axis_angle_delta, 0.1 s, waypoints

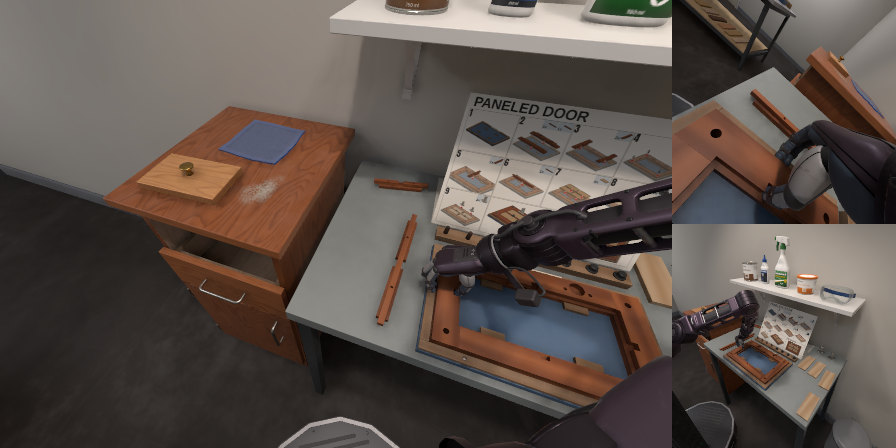R 352 -267 33, -3 -3 -100, 53 85 -4, 33, tips 12 12 105, 19 57 106, 6 57 105, -8 35 48, -18 35 44. Base. Camera 128 -16 514, 66 -12 -74, -17 -98 0

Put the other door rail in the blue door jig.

position: 0.0 0.0 0.0; rotation: 0.66 -0.57 0.48 0.9; gripper: 3.4; thumb: 0.0 -0.1 0.0; index: 0.0 0.0 0.0; middle: 0.0 0.0 0.0; ring: 0.0 0.0 0.0; little: 0.1 -0.1 0.1
base: 0.0 0.0 0.0
